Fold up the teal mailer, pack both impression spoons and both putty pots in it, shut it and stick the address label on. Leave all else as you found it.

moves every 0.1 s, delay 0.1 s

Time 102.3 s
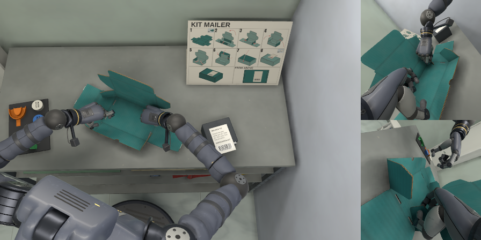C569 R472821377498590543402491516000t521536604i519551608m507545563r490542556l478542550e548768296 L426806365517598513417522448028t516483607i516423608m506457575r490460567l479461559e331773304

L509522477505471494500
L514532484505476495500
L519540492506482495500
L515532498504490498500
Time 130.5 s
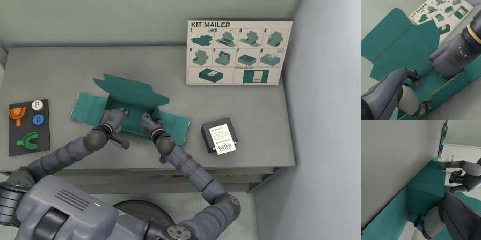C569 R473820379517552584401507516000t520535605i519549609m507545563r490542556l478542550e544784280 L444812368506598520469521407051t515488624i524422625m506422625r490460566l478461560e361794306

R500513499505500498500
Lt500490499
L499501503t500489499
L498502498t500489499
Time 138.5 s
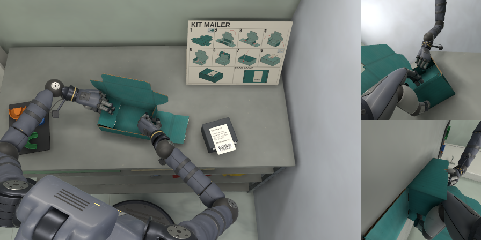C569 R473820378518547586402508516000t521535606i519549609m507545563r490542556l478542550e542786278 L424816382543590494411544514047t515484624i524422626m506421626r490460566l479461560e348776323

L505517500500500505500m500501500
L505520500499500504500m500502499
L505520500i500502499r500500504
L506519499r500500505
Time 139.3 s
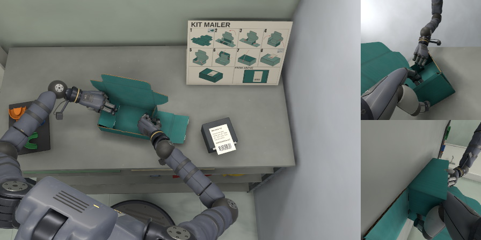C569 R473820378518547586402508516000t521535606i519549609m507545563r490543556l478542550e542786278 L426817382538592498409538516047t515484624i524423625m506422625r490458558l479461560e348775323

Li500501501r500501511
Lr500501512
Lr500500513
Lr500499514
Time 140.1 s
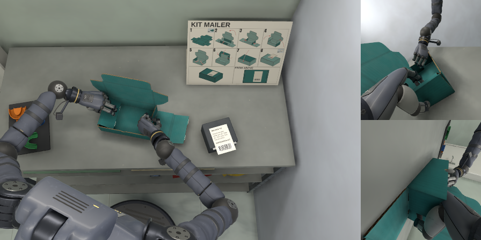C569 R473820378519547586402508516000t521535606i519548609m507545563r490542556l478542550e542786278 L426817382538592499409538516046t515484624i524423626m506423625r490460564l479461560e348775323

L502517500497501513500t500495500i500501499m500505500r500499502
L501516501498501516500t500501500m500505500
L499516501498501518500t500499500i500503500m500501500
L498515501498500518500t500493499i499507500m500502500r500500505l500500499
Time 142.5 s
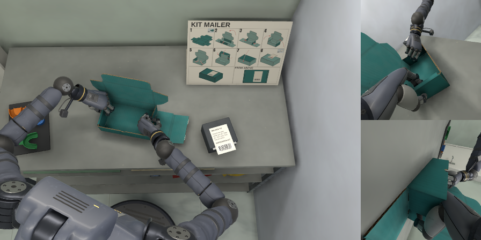C569 R473820378518547586402508516000t521535606i519548609m507545563r490542556l478542550e542786278 L423818382510599502402510516007t517465622i523443624m506442623r490459558l478460555e347770328

Lt500484495i500505499m500503499r499500502
Lt501483494i500505498m500503499
Lm500503499r500500502
L503515500497500502500t501481493i499505498m500503499
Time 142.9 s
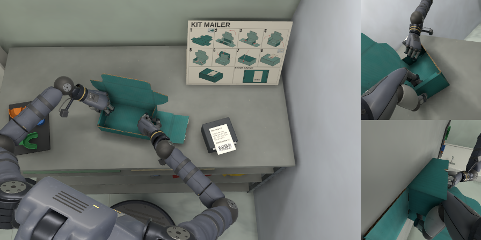C569 R473820378518547586402508516000t521535606i519549609m507545563r490543556l478542550e542786278 L423818382509600502402509516005t517465623i523446624m506444622r490458557l479460554e348770328

L503511500498500507500t501480492m500504498r500500502l500499499
L503507500498500510500t501479492i499506497r500500501
L504504500498500508500t501479492m499505498
R501514500 L502501500t502478491i498507497
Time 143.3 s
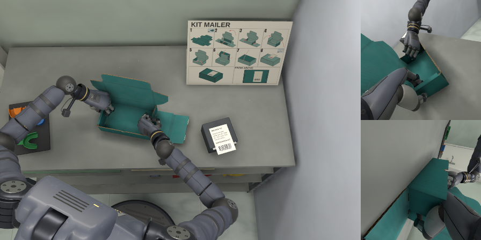C569 R473820378518547586402508516000t521535606i519549609m507545563r490542556l478542550e542786277 L423818382501600502401501516004t517464622i523445623m506444622r490458557l478459553e348769330

L501499500498500496500t502477490i498508497m499506497
L500499501498500491500t503474489i498512496m500510496
L500499501497500489500t503473488i498513495r500500499l500500499
L500499501497500489500t503472487i498514495m500511495e495501495
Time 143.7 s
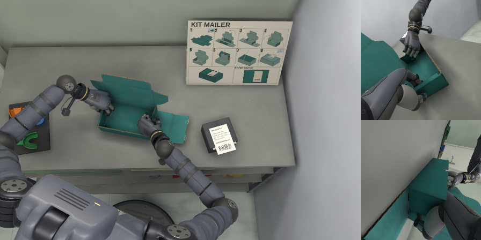C569 R473820378518547586402508516000t520535606i519549609m507545563r490543556l478542550e542787277 L423818382504600500401504516004t516464623i523445624m506444623r490458558l478459553e347769329

L500499501498500491500t503470486i498515494m499512494
L500500502499500494500t503469485
L501500502499500495500i496515493m498513493
L501500501499500496500t503468484i495516492m498514492l500499499
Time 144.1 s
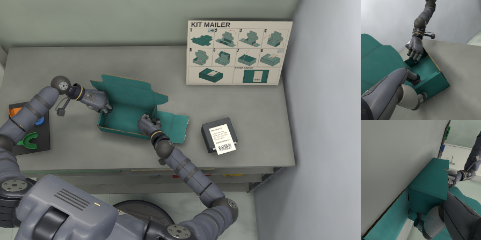C569 R473820378518547586402508516000t520535606i519549609m507545563r490543556l478542550e542787277 L422817382517599498403517516003t517463623i525445625m507444624r490458557l478459552e346769327

Lt503467483r499499499
Lt504466482i496517491m500515491
hold
hold
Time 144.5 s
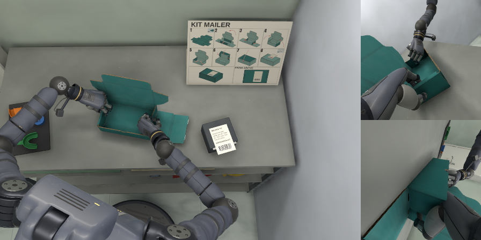C569 R473820378518547587402508516000t520535606i519549609m507545563r490543556l478542550e542787277 L422817382520598497403520516003t516463623i523445625m505444624r490457557l478458551e346770327

L503506501500499503500
L504511501500499507500
L505513500501499508500
R502514500 L506516500500500507500
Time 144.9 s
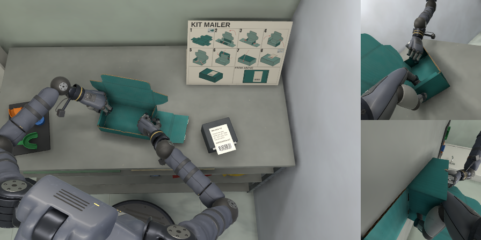C569 R473820378518547586402508516000t520535606i519549609m507545563r490542556l478542550e542787277 L422818382515599498402516515003t516463623i520446624m508445623r489457556l478458551e346770327

L505517501499500505500i500516493m497513494
hold
hold
hold
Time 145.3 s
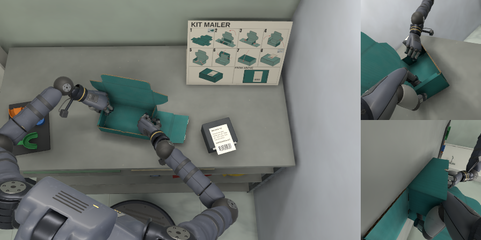C569 R473820378518547586402508516000t520535606i519548609m507545563r490542556l478542550e542786278 L423818382509600500402509515003t516464623i519447624m505446623r489457556l478458551e347769329

L504517502498500498500t503473488i501513494m501510495
L504517502498500495500t501490497i501504499m501503499
L504517502498500494500t500501500i500499500m500499500
L504517502497500495500t500501500i499497501m499497501
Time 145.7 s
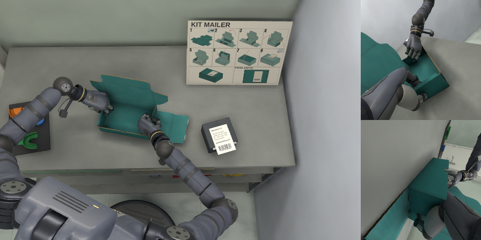C569 R473820378518547586402508516000t520535606i519548609m507545563r490542556l478542550e542786278 L423818382513599500402513515004t515466623i520447624m504446623r489457556l478458551e347769328

L503516501t500500499i499495500m499495500
R501514501 L502516501t500499499i499495500m499495500
L502517501t500505499i501486500m501488501r500501505l501502503
L502517500497500501500t499506500i501483501m502488502r500502510l500501503
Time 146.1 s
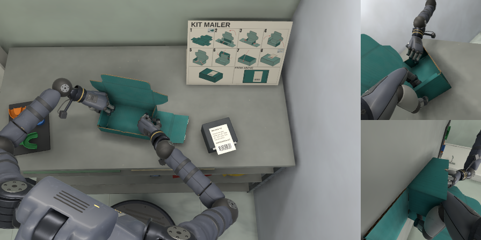C569 R473820378519547586402508517000t520535606i519548609m507545563r490543556l478542550e542787278 L424819382518598500403518515016t516473624i518442624m503442623r489457554l478458551e347771327

L501516500t499505500i503489501m502491502l501502505
R501514501502499499500 Li503497501r500502510l501501503
Lt500500501i503501501m501498501r500501515l501500502
Li502501500m501499500r500501516l501500502
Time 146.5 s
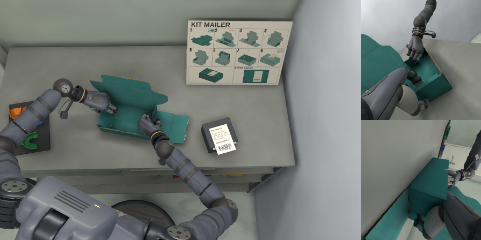C569 R473820378519547586402508517000t520535606i519548609m507545563r490542556l478542550e542787278 L425819382518598501403518515035t515479624i521427625m505430625r490458556l478460555e347771327

L499516500t500495500i501503500m501504500r500500512l501501504
L498511500496500505500t500494500i501505500m500505500r500499507
L497506500497500509500t500494500m500505500
L497504500498501511500t500496500i500505500m500501500r500499504
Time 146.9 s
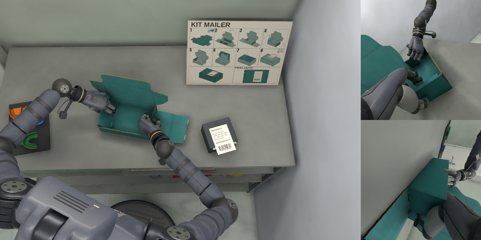C569 R473820378518547586402508516000t520535606i519549609m507545563r490543556l478542550e542786278 L424818382517599501402516514029t515476624i523431625m506432626r490460562l479461559e346770327

L497502501498501510500t500496500i500506500
L497502501498500507500t500495500i500501500
L498502501r500500502
L498501501499500500500t500495500
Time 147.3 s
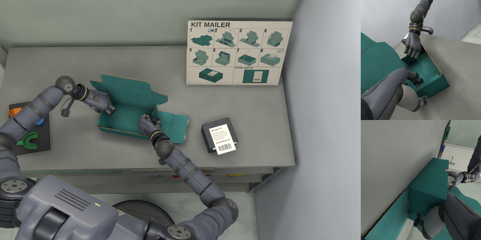C569 R473820378518547586402508516000t520535606i519549609m507545563r490543556l478542550e542787278 L423817382504600500401504515022t515470624i524434626m506432626r490460565l479461560e347768329

L498501502499500498500t500496500
L498500502499500497500t500495500
L499500502499500496500t501487495i499510497m500508497r500500499l500499498
L499500502499500495500t503474488i498518495m499516494r500500497l501500497
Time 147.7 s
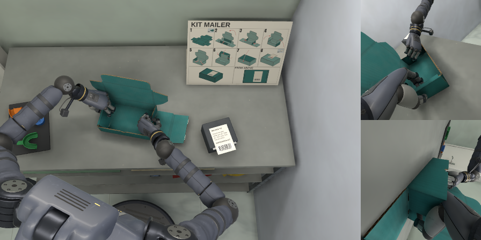C569 R473820378518547586402508516000t520535606i519549609m507545563r490542556l478542550e542787278 L422817381506600500401506514019t515466625i524432626m506431626r490460566l479461560e346768329

L500500503499500494500t505464480i497522492m499520491l501500497
L501500502499500494500i497515494m499513494r500500497l501500497
L501501502499500494500t505466481r500500497
L502501502499500495500i498513495l500500498
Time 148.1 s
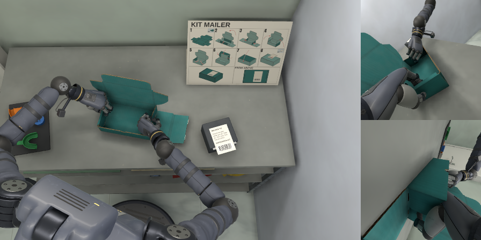C569 R472820378518547587402508516000t520535606i519549609m507545563r490542556l478542550e542786278 L422817382514599499402514514003t515461623i523442624m506441623r490459563l479461557e345769327

R502514500 L503500502499500497500m500511495r500500497l500500498
Ll500499498
L504500502
Lt505468482i498514494r500499497l500499498
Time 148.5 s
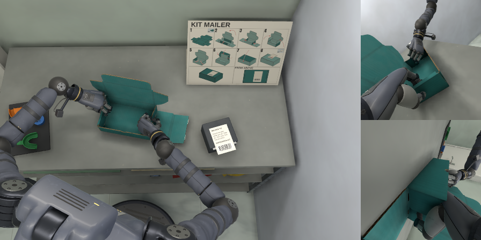C569 R472820378518547587402508516000t520535606i519549609m507545563r490542556l478542550e542786277 L421817382518598498403518515003t515460622i523442624m506441623r490459559l479461554e345770326

hold
R502513500
R502510500 L504501502r499499499l500499499
R502507501 L504501502499500499500
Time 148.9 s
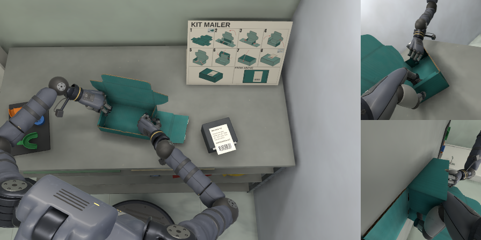C569 R473820378518547587402508516000t520535606i519549609m507545563r490542556l478542550e542786277 L421817382518598498403518514003t515460622i523442624m507441623r490459557l479460552e345770326

R501506501 L504501502499500497500
hold
L503501500500500501500
L504501500501500505500
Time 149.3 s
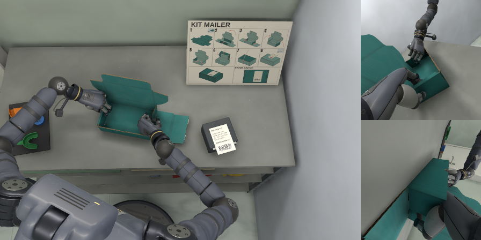C569 R473820378518547586402509516000t521535606i519549609m507545563r490543556l478542550e542787277 L421817382520598497403520514003t515460622i523442624m507441623r490458557l478459551e345770326

hold
hold
hold
L504502501500501505500
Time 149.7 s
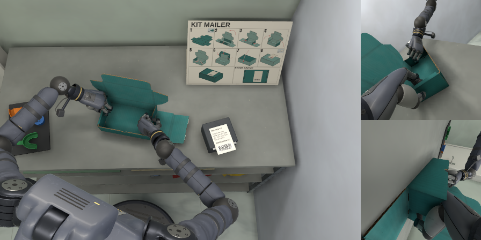C569 R473820378518547586402509516000t521535606i519549609m507545563r490543556l478542550e542787277 L421817382516599498402516514003t515460622i523442624m507441623r490458556l478459551e345769327

L505503501501501510500
L506504501502501512500
L506506501502500511500
L505508501501500509500
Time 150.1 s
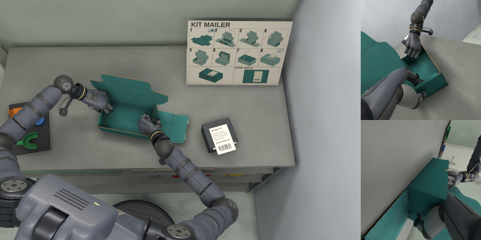C569 R473820378518547586402509516000t521535606i519548609m507545563r490543556l478542550e542786277 L422817382504600500401504516003t515460623i523442624m507441622r490458556l478459551e347768329

L504511501501500506500t504467481m499509496r500499499
Rt500518487 L503513501500500505500
L503515501i497514494m499511495
L503516501
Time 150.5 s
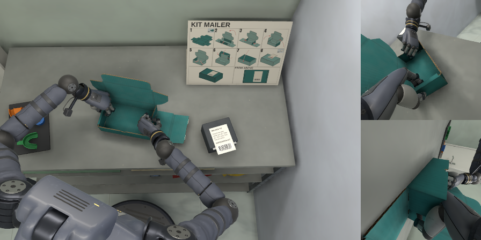C569 R473820378519547586402509516000t521535606i519548609m507545563r490542556l478542550e542786278 L422818382495600501401495515003t515461623i523443623m506442621r490457556l478459551e348767331

L503517501
hold
hold
L502517502499500500500t505468484i499511496m499508498
L502517502499500497500t504474488i499508497m499505499
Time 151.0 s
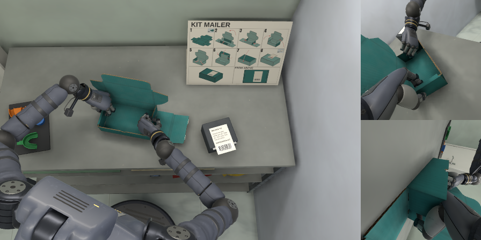C569 R473820378519547586402509516000t521535606i519548609m507545563r490542556l478542550e542786278 L422818382494600502401494515003t515462623i522444623m506443621r490457556l478459551e349767332

L501518502498500495500t503478491i500506498m499503500
L501518502498500495500t502481493i499504499m500502500
L502518501498500496500t502483494i500503499m500501500
L501518501498500497500t501484495
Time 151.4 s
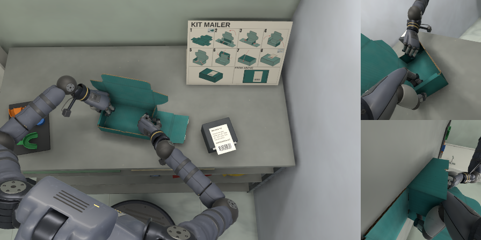C569 R473820378519547586402509516000t521535606i519548609m507545563r490543556l478542550e542786278 L422818382502600502401501516004t516463623i523444623m506443622r490456555l478459551e348768330

L501517501497500498500t501484495i500502500m500500501
L500517501497499498500t501485495i500501500
L500517501497499499500m500499501
Lt501485495
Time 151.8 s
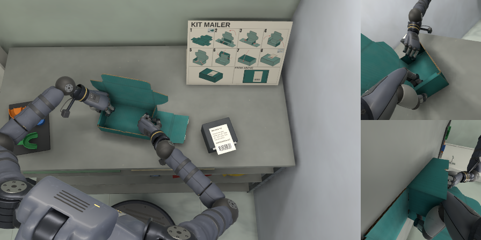C569 R473820378519547586402509517000t521535606i520548609m507545563r490542556l478542550e542787277 L423819382505600502401505516006t516465624i523444623m506443623r490456555l478459551e347769329

Li499501500
hold
L500516501t501482493i499502499m500502499r500501501
L500512501496499501500t503470486i499508496m500507496r500501502
L499509501496499502500t504463480i498512494m499511494
L499508501r500501501
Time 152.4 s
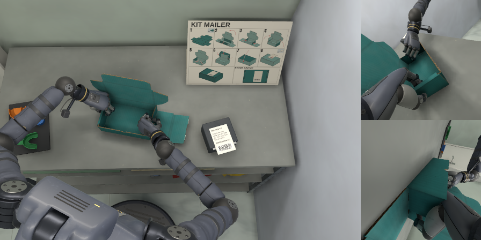C569 R473820378519547586402509517000t521535606i520548609m507545563r490542556l478542550e542787277 L423818382504600502401504516005t516464624i522445623m506444622r490456555l478459551e347769329

L500508501t505463481i498513495
hold
Lm501510495
L500511501i499513494
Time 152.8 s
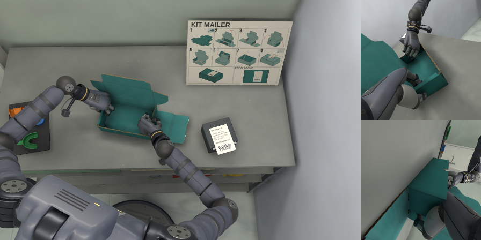C569 R473820378519547586402509516000t521535606i519548609m507545563r490542556l478542550e542787277 L422818382503600501401503516003t515463624i521444624m505444622r490456556l478459551e347768329

L500514501
L500516501
L500517501
L500519501
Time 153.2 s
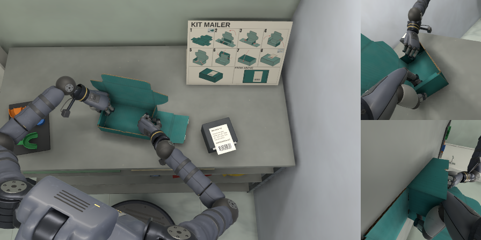C569 R473820378519547586402509517000t521535606i520548609m507545563r490542556l478542550e542787277 L423818382504600502401503516003t516463624i522445623m507444622r490456555l478459551e347768329

L499520501
L500520501
R500507501
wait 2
Lt504467484i499511495m499509496
Lt501484494i500505498m499504498r500500501
Lt500501500i500499500m500499500
Lt500501500i499498500m500498500
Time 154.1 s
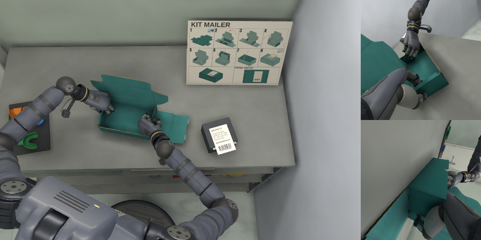C569 R473820378519547586402509517000t521535606i520548609m507545563r490543556l478542550e542787278 L423819382504600503401503516004t516464624i522445623m506444622r490456555l478459551e347769329

Lt500502499i500496500m501497500r500500501
R499507501 Lt500501499i500496500m500496500
L496518501496500501500t500504499i501495501m500495501r500501506l501501502
Lt499503500i501495502m500495502r500502508l501502505
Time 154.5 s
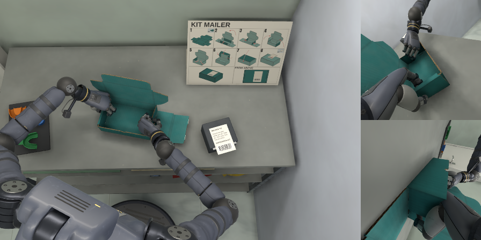C569 R473820378519547586402509517000t521535606i520548609m507545563r490542556l478542550e542787277 L424819382505600503401504516014t516470624i522441623m507441622r490457553l478459551e348769329

Lt499503501i501496502m500496503r500502514l500501504
L496517500t499501501i501497501r500502515
L497517500495499500500t500499500m499498501r499501515l500500502
L498518500495500499500r499499513
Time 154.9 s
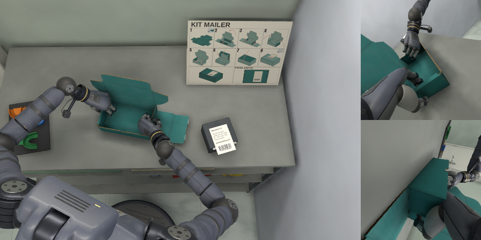C569 R473820378519547586402509517000t521535606i520548609m507545563r490543556l478542550e542787277 L423819382505600504401505516022t515473625i523436625m507436625r490460558l478460555e347769329

L499518500495500499500t500499500i500499500r499499514l501500502
Lr500499514l501500502
Lr500499515
R500507501 L500519500r500498514l500500501
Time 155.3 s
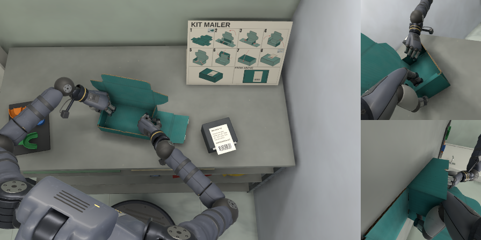C569 R473820378519547586402509517000t521535606i519548609m507545563r490543556l478542550e542787278 L423818382509600503402508515022t515472624i523435625m506435625r490461561l478460558e347769328

Lr500497515l500500501
hold
R500507501501499500500 Lt500496500i500503500m500503500r499496511
R500506502495499501500 L501519500495501504500t500495500i500504500m500504500r499497505e506501504
R500506503488499503500 L501518500495501505500t500495500i500504500m500504500r499498503
